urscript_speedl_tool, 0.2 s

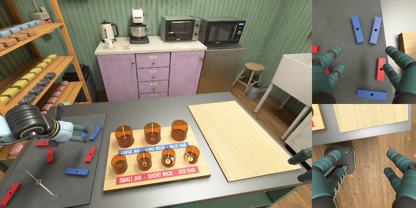R 371 314 161, 0 98 21, 100 0 0, 76, tips 19 -46 131, 19 46 131, -19 46 131, -19 -47 131. L -320 445 359, -1 87 50, 100 0 2, 72, tips 19 44 131, 19 -44 131, -19 -44 131, -19 44 131. Base. Camera 547, 0 62 78, 100 0 0

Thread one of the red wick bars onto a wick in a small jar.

speedl(in_tool([0.000, 0.000, 0.000, 0.00, 0.00, 0.00]), a=5) # right
rq_move(80) # right
set_thumb([0.000, 0.000, 0.000]) # right
set_index([0.000, 0.000, 0.000]) # right
set_middle([0.000, 0.000, 0.000]) # right
set_ring([0.000, 0.000, 0.000]) # right
speedl(in_tool([0.028, -0.225, 0.071, -0.04, -0.11, 0.00]), a=5) # left
rq_move(91) # left
set_thumb([0.000, 0.000, 0.000]) # left
set_index([0.000, 0.000, 0.000]) # left
set_middle([0.000, 0.000, 0.000]) # left
set_ring([0.000, 0.000, 0.000]) # left
set_base([0.000, 0.000, 0.00])
